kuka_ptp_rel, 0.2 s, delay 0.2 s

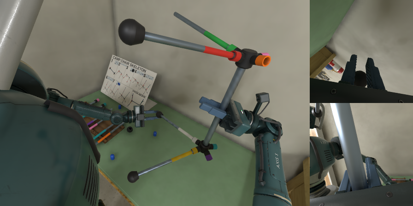R joints 58 19 -44 59 -26 100 -77, 473 -50 422, -57 78 26, 81 59 -1, 18. L joints 20 49 -54 92 74 19 -80, 550 204 147, 88 -47 -6, 31 48 82, 20. Torso joints 442. Base. Camera 121 -186 677, 57 55 -61, 74 -67 8

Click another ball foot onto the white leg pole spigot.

R: PTP_REL {A1 -0.05, A2 0.07, A3 0.02, A4 0.17, A5 0.02, A6 -0.06, A7 0.03}
R: GRIP(0.3)
L: PTP_REL {A1 -1.38, A2 -0.96, A3 2.30, A4 1.42, A5 3.48, A6 -1.54, A7 -4.92}
